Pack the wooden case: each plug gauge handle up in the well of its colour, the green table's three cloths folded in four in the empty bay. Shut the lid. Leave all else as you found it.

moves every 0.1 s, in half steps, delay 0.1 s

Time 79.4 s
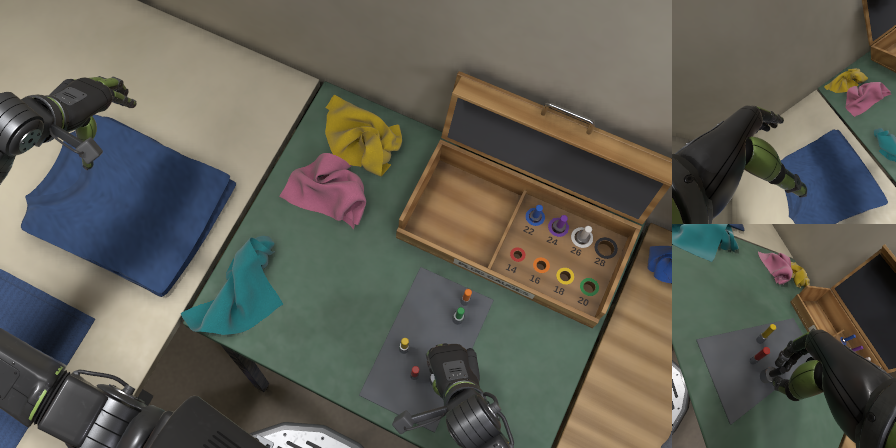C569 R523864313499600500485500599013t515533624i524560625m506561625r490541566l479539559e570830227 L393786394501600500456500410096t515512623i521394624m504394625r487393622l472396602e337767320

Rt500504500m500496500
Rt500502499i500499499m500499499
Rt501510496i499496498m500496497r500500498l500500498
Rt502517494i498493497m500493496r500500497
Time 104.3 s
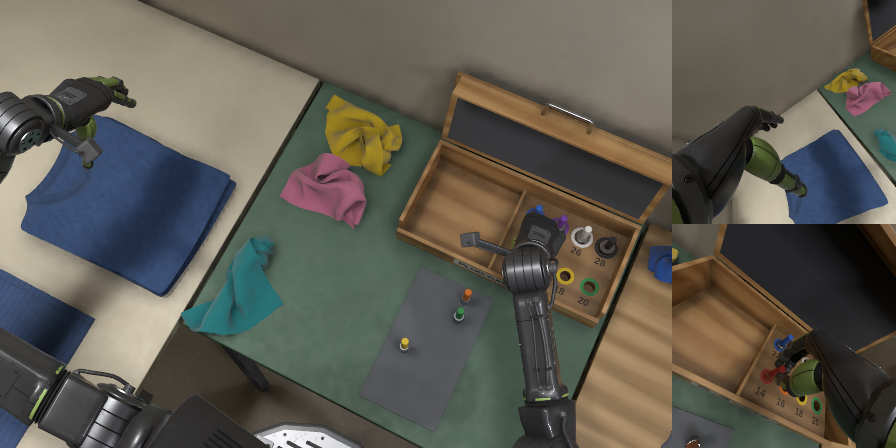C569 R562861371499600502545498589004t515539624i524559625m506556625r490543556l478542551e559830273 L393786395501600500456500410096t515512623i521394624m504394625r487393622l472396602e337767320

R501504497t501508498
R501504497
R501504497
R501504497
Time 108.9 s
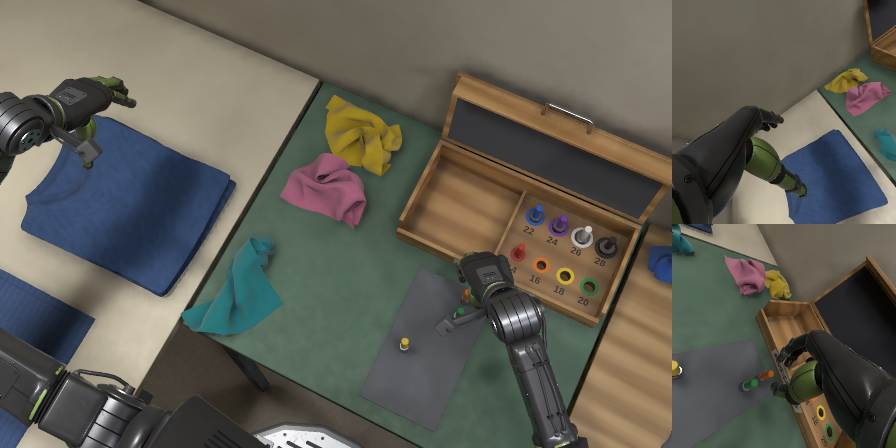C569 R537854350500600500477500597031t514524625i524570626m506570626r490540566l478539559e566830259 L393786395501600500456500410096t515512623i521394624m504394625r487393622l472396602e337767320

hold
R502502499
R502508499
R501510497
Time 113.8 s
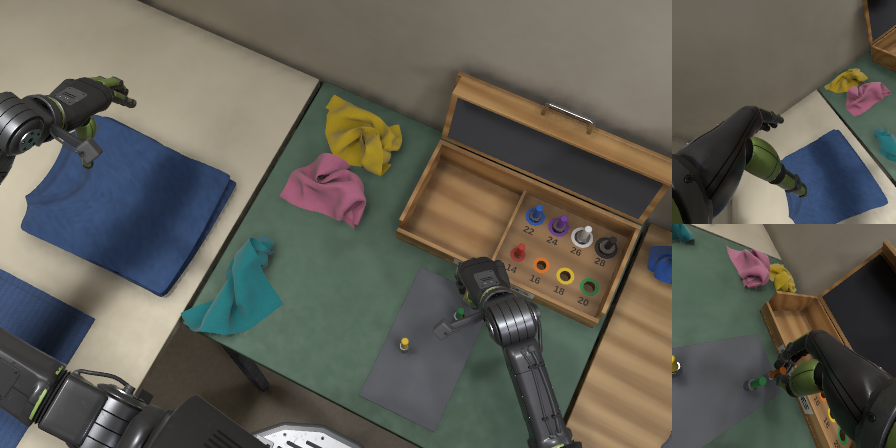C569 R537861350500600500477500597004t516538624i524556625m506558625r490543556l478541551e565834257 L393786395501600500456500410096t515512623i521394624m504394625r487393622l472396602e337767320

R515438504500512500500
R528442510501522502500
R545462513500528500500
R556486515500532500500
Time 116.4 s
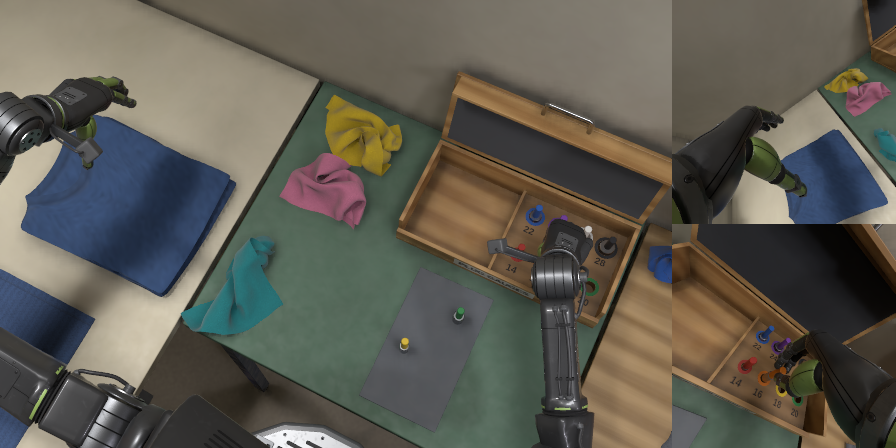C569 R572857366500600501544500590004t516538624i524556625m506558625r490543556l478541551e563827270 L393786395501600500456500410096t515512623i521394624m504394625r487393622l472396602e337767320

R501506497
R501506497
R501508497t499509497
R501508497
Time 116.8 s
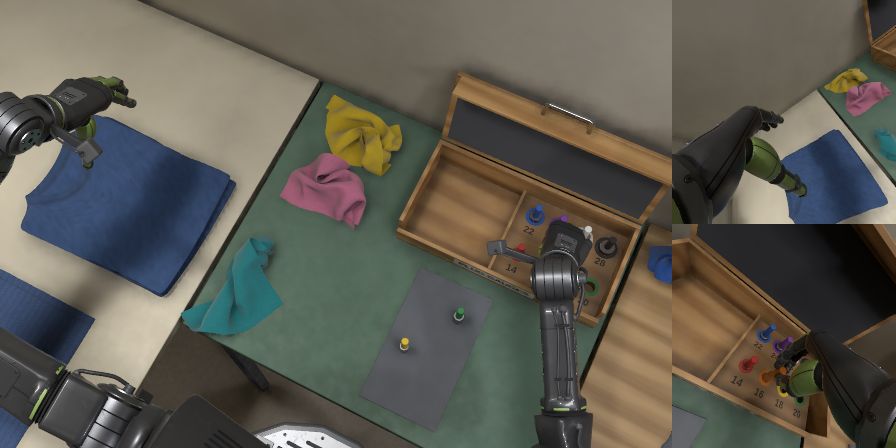C569 R572859366500600501544500590004t516538624i524556625m506558625r490543556l478541551e563828269 L393786395501600500456500410096t515512623i521394624m504394625r487393622l472396602e337767320

R501506497
R501506497
R501506497
R501504497
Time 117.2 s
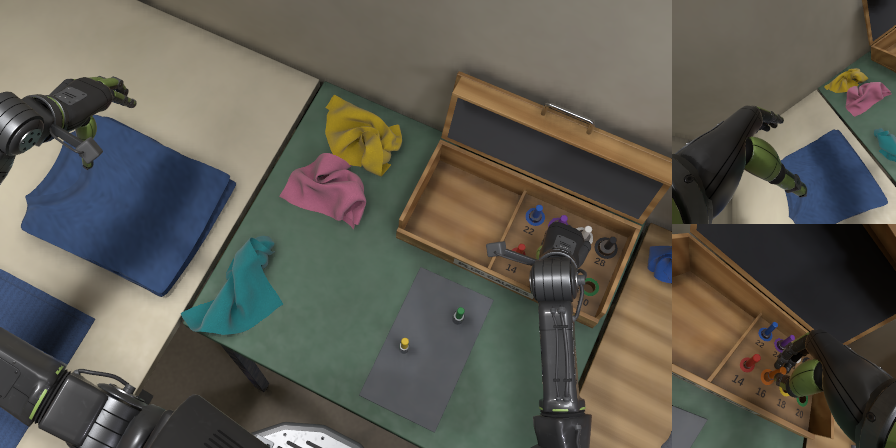C569 R572861366500600501544500590004t515538624i524556625m506558625r490543556l478541551e563829269 L393786395501600500456500410096t515512623i521394624m504394625r487393622l472396602e337767320

R501504497
hold
R501502497
hold
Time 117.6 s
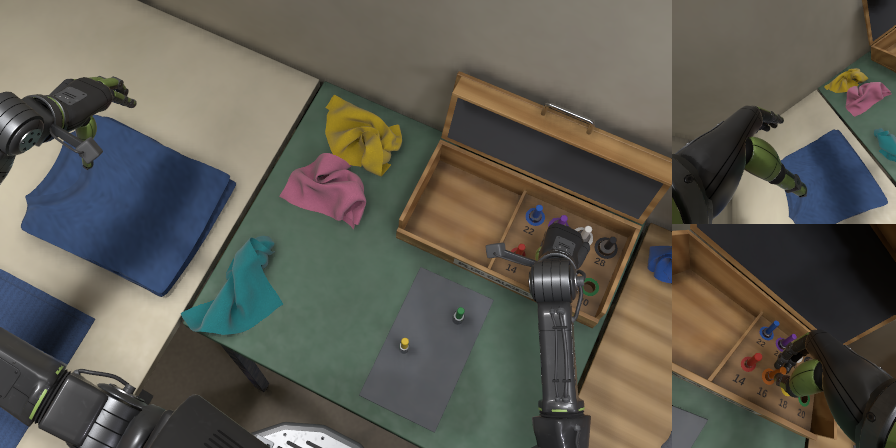C569 R572862366500600501544500590004t515538624i524556625m506558625r490543556l478541551e562829269 L393786395501600500456500410096t515512623i521394624m504394625r487393622l472396602e337767320

hold
hold
Rt500505498i499498499m500497498
Rt500499500i500499500m500499500
Rt500498500i500502500m500502500
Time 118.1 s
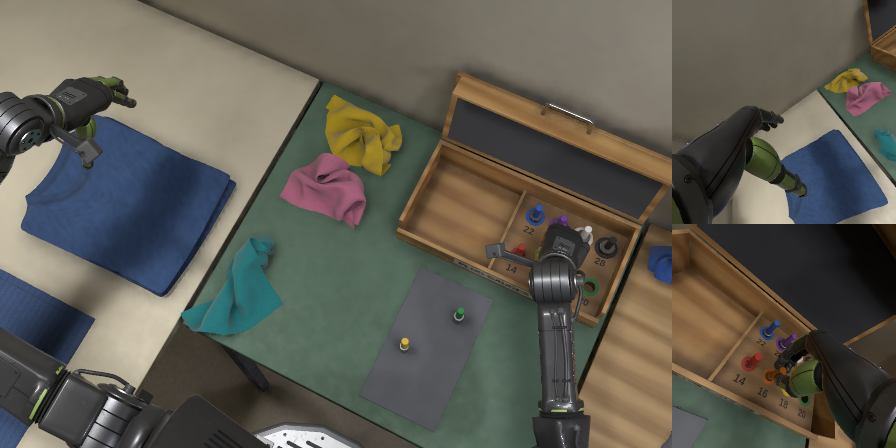C569 R572863366500600501544500590005t515538624i524557625m506558625r490543556l478541551e562829269 L393786395501600500456500410096t515512623i521394624m504394625r487393622l472396602e337767320

Rt500496500i500504500m500504500
Rt500491500i501510500m500509500r500499502l500499501
Rt500491500i500510500m500509500r500498506l501498505
Ri500506500m500505500r500499504l500499504
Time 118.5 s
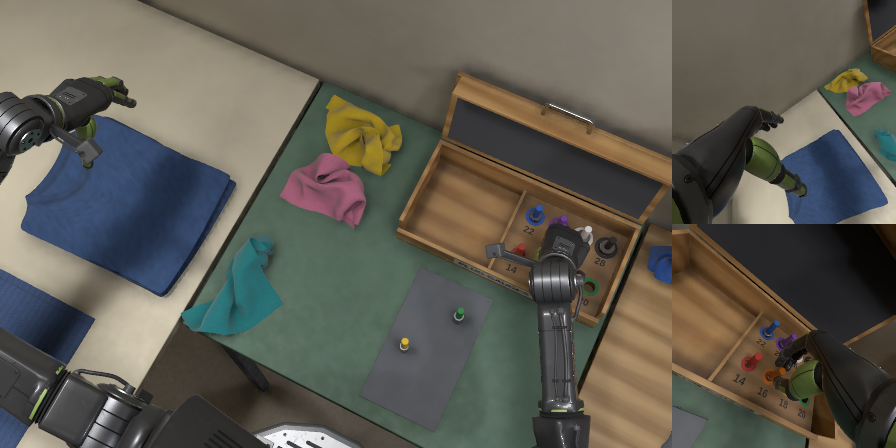C569 R572863366500600501544500590018t515531624i524563625m506564625r490542557l478541551e562829269 L393786395501600500456500410096t515512623i521394624m504394625r487393622l472396602e337767320

Rt500498500r501497504l501498504
Rr500499505l501499504
hold
Rl500501503
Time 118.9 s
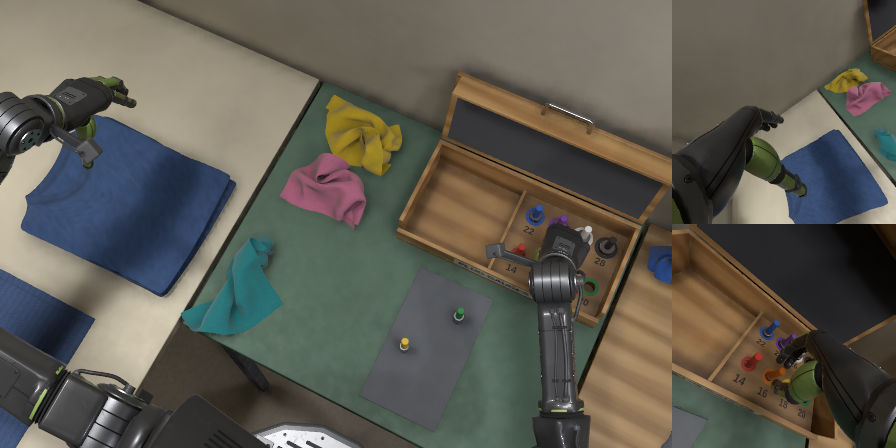C569 R572862366500600501544500590025t515527624i524567625m506567625r490540563l479539557e562829269 L393786395501600500456500410096t515512623i521394624m504394625r487393622l472396602e337767320

Rr500500502l500500501
Rl500500501
Rr500500501
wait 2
R499486496t500497500i500503500m500503500
R498472494
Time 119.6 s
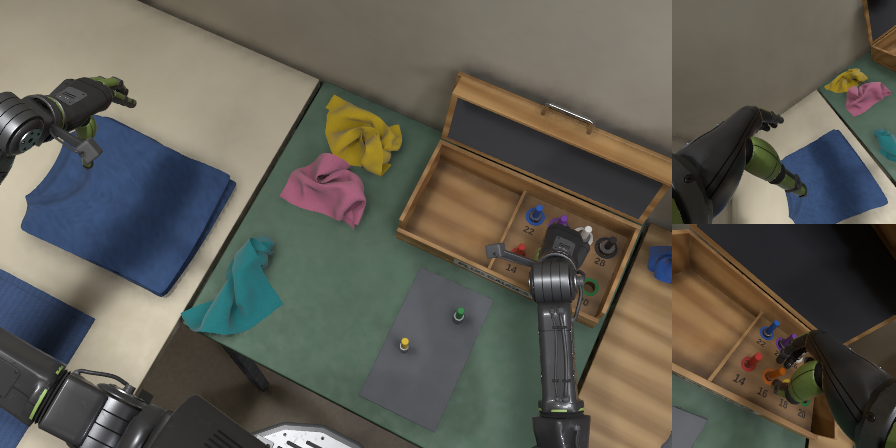C569 R572863366500600501544500590025t515527624i524567625m506567625r490540566l479539559e562829269 L393786395501600500456500410096t515512623i521394624m504394625r487393622l472396602e337767320

R494456492500498500500t500497500
R484450487500496500500
R460462474500494500500
R442480462500492500500e510502476
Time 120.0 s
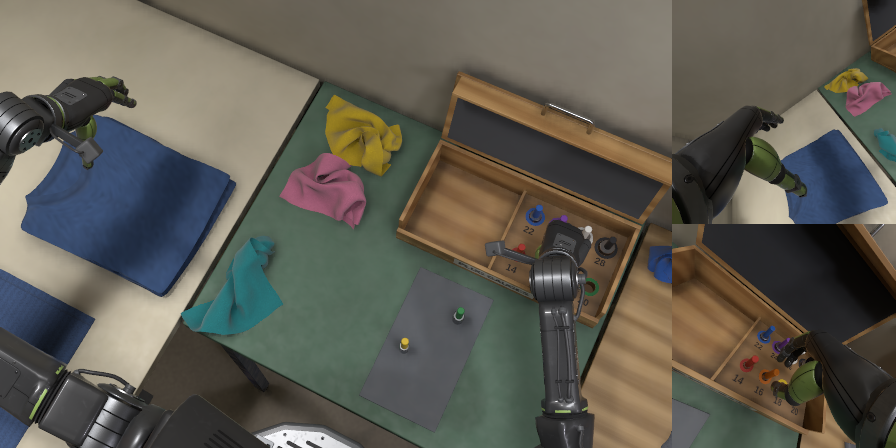C569 R570855365500600501543499590031t515524624i524570625m506570625r490540566l479539559e564827269 L393786395501600500456500410096t515512623i521394624m504394625r487393622l472396602e337767320

R433490456500490500500e511506473
R431492455498488501500
R429494456498488501500
R430492458498488501500
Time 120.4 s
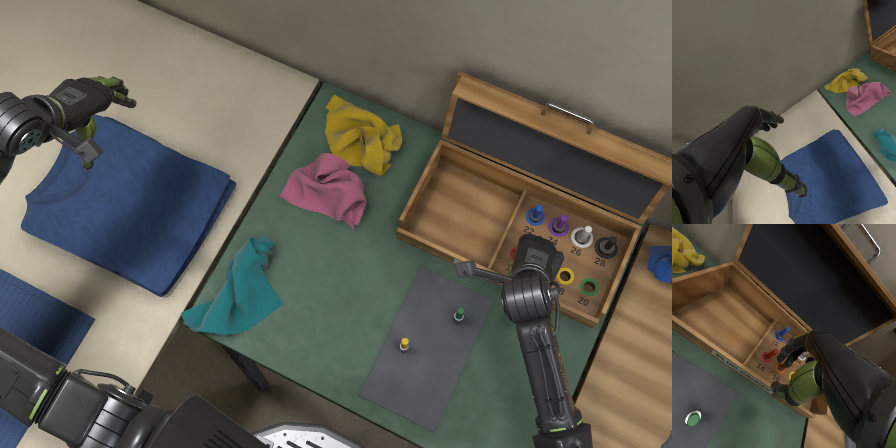C569 R556851357500600501537499593031t515524624i524570625m506570625r490540566l479539559e566828263 L393786394501600500456500410096t515512623i521394624m504394625r487393622l472396602e337767320

R432494457498488501500
R431496455498488501500
R431500455500486500500
R431504455500484500500
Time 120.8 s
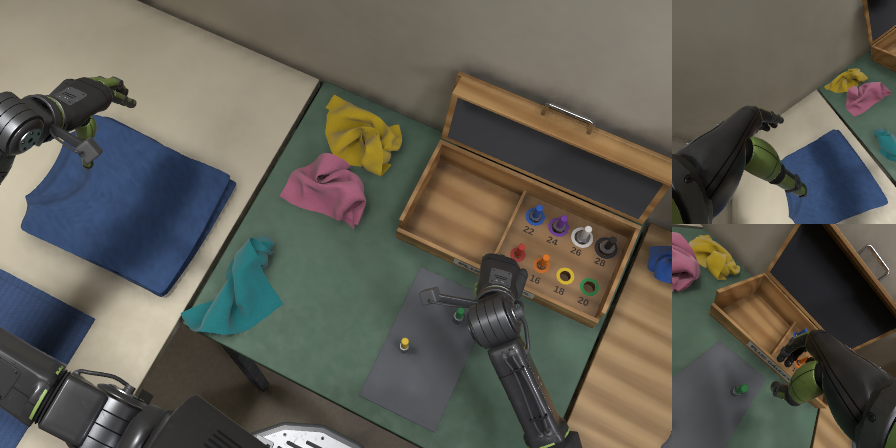C569 R543850349500600500529500596031t515524624i524570625m506570625r490540566l479539559e566831260 L393786395501600500456500410096t515512623i521394624m504394625r487393622l472396602e337767320

R432506454498484501500
R432508454498484501500
R432508454498484501500
R433506456498484501500
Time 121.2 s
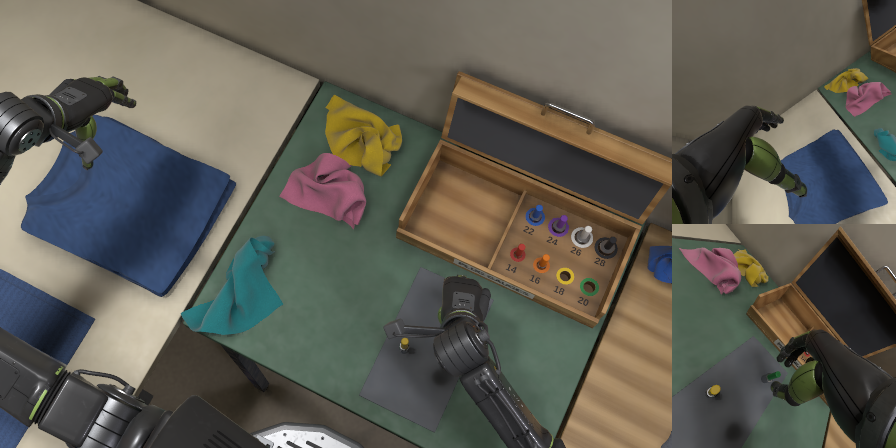C569 R526852338501600500517500599031t515524624i524570625m506570625r490540566l479539559e565834258 L393786394501600500456500410096t515512623i521394624m504394625r487393622l472396602e337767320

R440506461500484500500
R447506466501486502500
R462504473499490503500
R474502479498494501500e496500505
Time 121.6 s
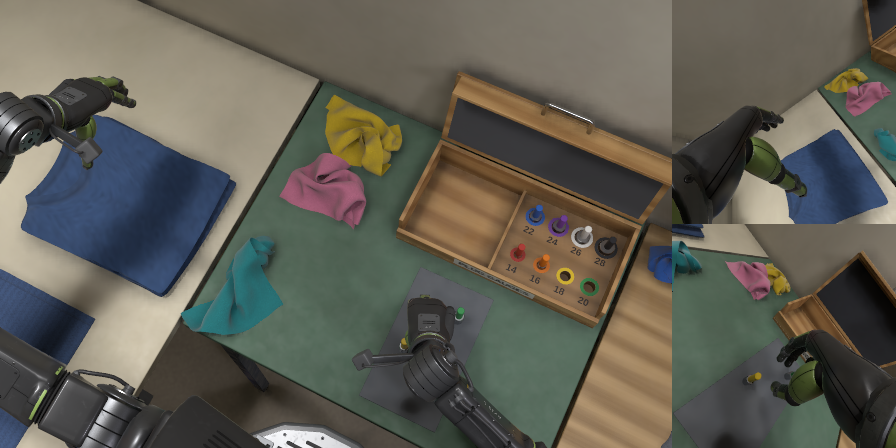C569 R512853330500600501505499600031t515524624i524570625m506570625r490540566l479539559e563837258 L393786395501600500456500410096t515512623i521394624m504394625r487393622l472396602e337767320

R488500489
R497498495
hold
hold
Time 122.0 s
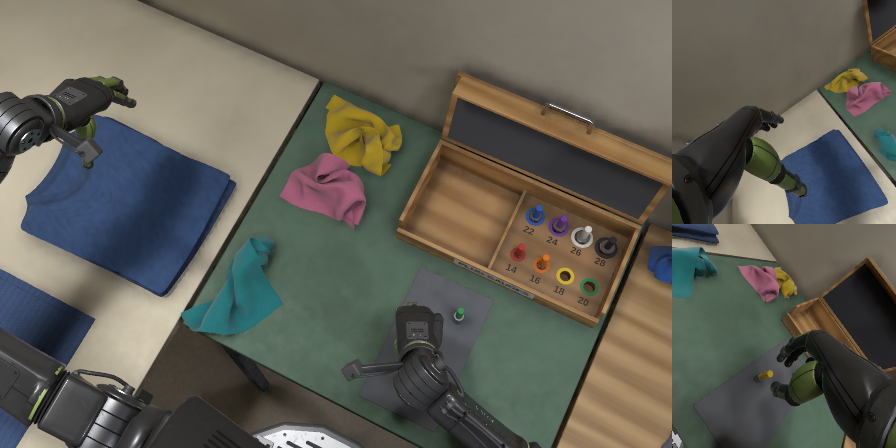C569 R509854328500600500503500600031t515524624i524570625m506570625r490540566l479539559e562837259 L393786395501600500456500410096t515512623i521394624m504394625r487393622l472396602e337767320

hold
R502502499
R502508499
R501510497
R501510497
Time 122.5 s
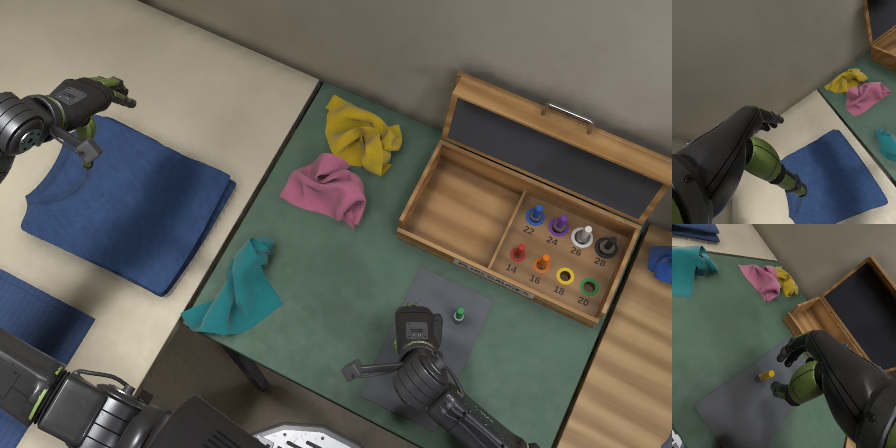C569 R508855328500600500503500600031t515524624i524570625m506570625r490540566l479539559e562837258 L393786395501600500456500410096t515512623i521394624m504394625r487393622l472396602e337767320

R499510498
R499510498
R499510498
R501510497
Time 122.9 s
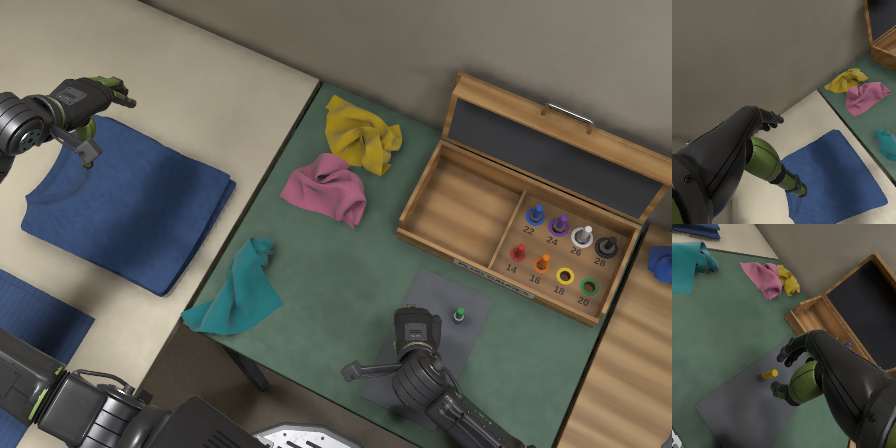C569 R508858328500600500503500600031t515524624i524570625m506570625r490540566l479539559e562839257 L393786395501600500456500410096t515512623i521394624m504394625r487393622l472396602e337767320

R502510496
R501510497
R501510497
R501508497
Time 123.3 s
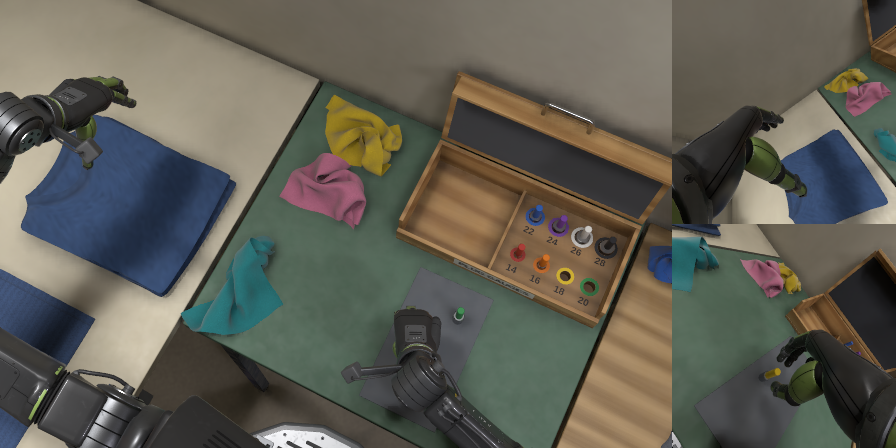C569 R508860328500600500503500600031t515524624i524570625m506570625r490540566l479539559e561840256 L393786394501600500456500410096t515512623i521394624m504394625r487393622l472396602e337767320

R502508499
R502510499
R501510497
R501510497
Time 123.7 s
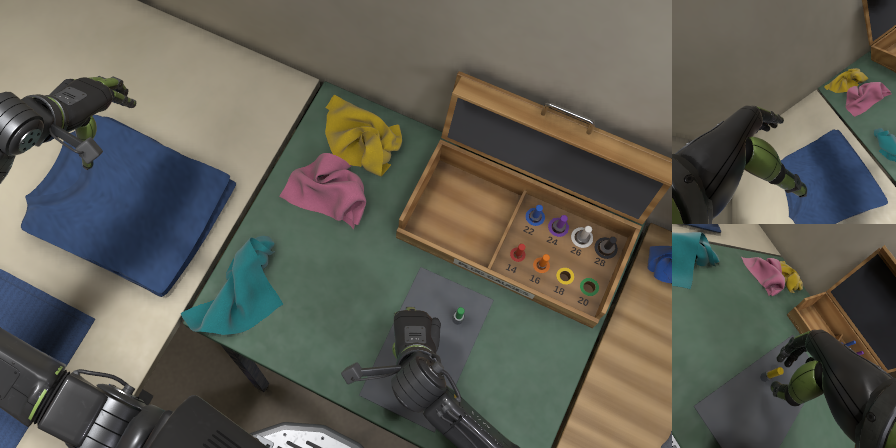C569 R508862328500600500503500600031t515524624i524570625m506570625r490540566l479539559e561841255 L393786395501600500456500410096t515512623i521394624m504394625r487393622l472396602e337767320

R501510497
hold
hold
hold
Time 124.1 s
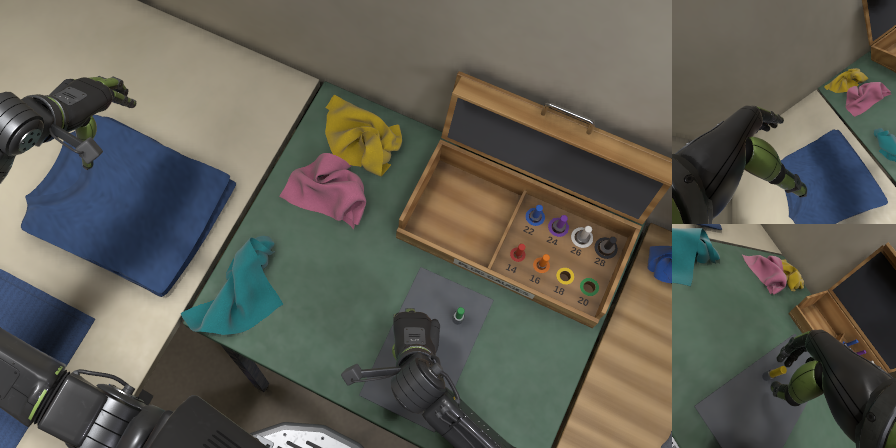C569 R508865328500600500503500600031t515524624i524570625m506570625r490540566l479539559e561841254 L393786395501600500456500410096t515512623i521394624m504394625r487393622l472396602e337767320

Rt500505500i500496500m500495500
hold
Rt500505500m500495500
Rt500504500i500496500m500495500
Rt500504500i500496500m500495500
